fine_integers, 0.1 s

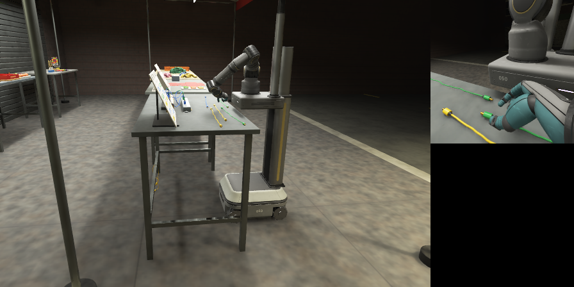R 266 -10 885, 7 -73 -68, -100 -9 -1, 13, tips 13 21 105, 13 57 106, 6 36 62. Base. Camera 621 1943 1203, -15 -94 -31, -99 15 2
26600,-989,88514,18236,-16792,7983,1332,1252,2094,10479,1278,5738,10553,570,3635,6194,0,0,0

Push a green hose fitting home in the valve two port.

24747,-769,86720,18383,-16305,8030,1316,1265,2089,10477,1273,5750,10551,567,3678,6131,2,3,0
